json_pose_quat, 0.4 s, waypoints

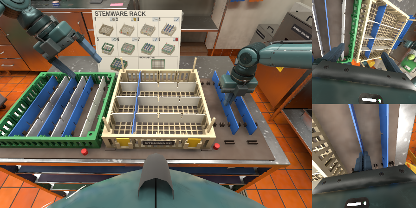R 521 -285 54, 0 0 -100, -1 -100 0, 2. L 525 230 219, 0 -50 -86, 0 -86 50, 110. Base. Head 0 48. Camera 108 0 504, 67 0 -74, 0 -100 0
{"right": {"position": [0.521, -0.285, 0.054], "rotation": [0.001, -1.000, 0.005, -0.001], "gripper": 0.002}, "left": {"position": [0.525, 0.230, 0.219], "rotation": [0.260, 0.966, -0.002, 0.000], "gripper": 0.110}, "base": [0.000, 0.000, 0.000], "head": [-0.001, 0.839]}

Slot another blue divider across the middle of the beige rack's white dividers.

{"right": {"position": [0.521, -0.285, 0.066], "gripper": 0.000}, "head": [0.000, 0.837]}
